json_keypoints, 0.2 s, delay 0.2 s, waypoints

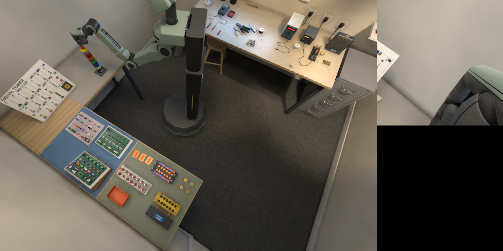R 797 -45 1102, 35 5 -93, 92 -18 34, 0, tips 27 53 96, 23 60 149, 8 53 90, -13 48 80. Base. Camera -197 850 2076, 5 -33 -94, -99 -15 0
{"arm": {"points": [754.6, -51.3, 1214.4, 787.6, -43.4, 1098.9, 806.1, -47.0, 1105.7], "thumb": [27.4, 53.0, 96.4], "index": [22.8, 59.6, 149.4], "middle": [7.7, 52.6, 89.9], "ring": [-13.3, 48.3, 79.8]}, "base": [0.0, 0.0, 0.000]}

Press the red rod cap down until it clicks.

{"arm": {"points": [756.1, -50.9, 1199.0, 787.5, -43.5, 1083.0, 806.1, -47.0, 1089.5], "thumb": [27.0, 52.6, 96.7], "index": [23.7, 51.8, 146.6], "middle": [7.6, 52.5, 90.1], "ring": [-13.3, 48.5, 80.0]}, "base": [0.0, 0.0, -0.001]}
